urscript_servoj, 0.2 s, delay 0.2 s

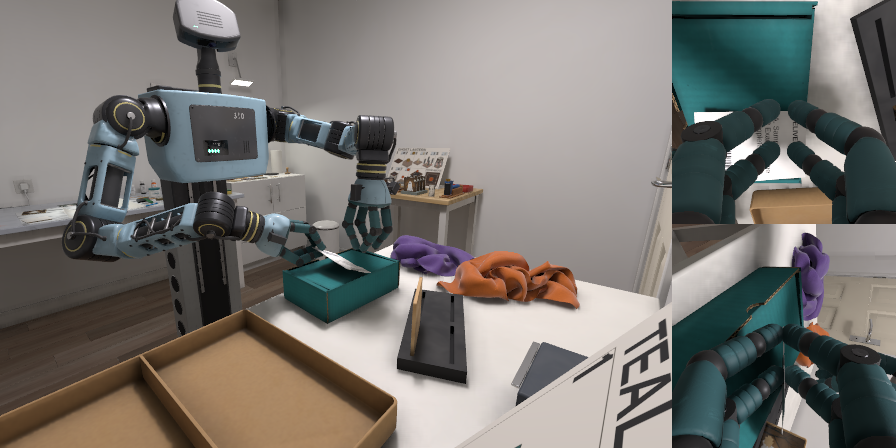R joints 7 24 -20 111 70 -58 -47, 473 -29 103, 34 84 -43, 16 40 90, 0, tips 19 -7 130, 19 6 130, -19 7 131, -19 -7 130. L joints 77 4 -72 51 73 -92 -142, 577 18 122, -1 -8 -100, 99 -12 0, 5, tips 18 10 131, 19 -11 131, -19 -11 131, -19 10 131. Torso joints 691. Base. Camera 947 -509 331, -63 73 -25, 76 65 -1
servoj([0.1182, 0.4245, -0.3526, 1.9459, 1.2180, -1.0117, -0.8158]) # right
rq_move(255) # right
set_thumb([0.019, -0.007, 0.130]) # right
set_index([0.019, 0.006, 0.130]) # right
set_middle([-0.019, 0.007, 0.131]) # right
set_ring([-0.019, -0.007, 0.130]) # right
servoj([1.3525, 0.0708, -1.2652, 0.8924, 1.2800, -1.6034, -2.4863]) # left
rq_move(244) # left
set_thumb([0.018, 0.010, 0.131]) # left
set_index([0.019, -0.011, 0.131]) # left
set_middle([-0.019, -0.011, 0.131]) # left
set_ring([-0.019, 0.010, 0.131]) # left
set_torso([0.691])
set_base([0.000, 0.000, 0.0000])

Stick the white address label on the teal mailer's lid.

servoj([0.1190, 0.4245, -0.3531, 1.9463, 1.2169, -1.0120, -0.8145]) # right
set_thumb([0.019, -0.006, 0.129]) # right
set_index([0.019, 0.003, 0.129]) # right
set_middle([-0.019, 0.003, 0.129]) # right
set_ring([-0.019, -0.003, 0.129]) # right
servoj([1.3352, -0.1335, -1.3274, 0.6564, 1.2139, -1.5468, -2.4991]) # left
rq_move(243) # left
set_thumb([0.018, 0.010, 0.130]) # left
set_ring([-0.019, 0.011, 0.131]) # left
set_base([0.000, 0.000, -0.0004])
